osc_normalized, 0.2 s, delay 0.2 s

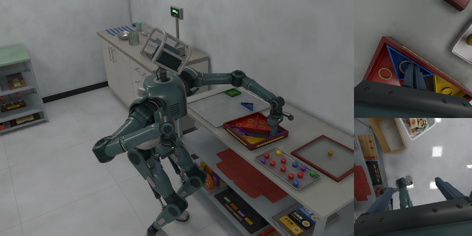R 298 -405 216, 0 -1 -100, -32 -95 1, 110. L 584 298 38, 1 1 -100, -22 -98 -1, 4. Base. Camera 900 -1314 1118, -44 73 -52, 87 49 -5

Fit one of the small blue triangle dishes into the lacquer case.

[0.000, 0.000, 0.000, 0.000, 0.000, 0.000, -1.00, 0.002, 0.004, -0.028, 0.000, 0.000, 0.000, 0.93, 0.000, 0.000, 0.000]
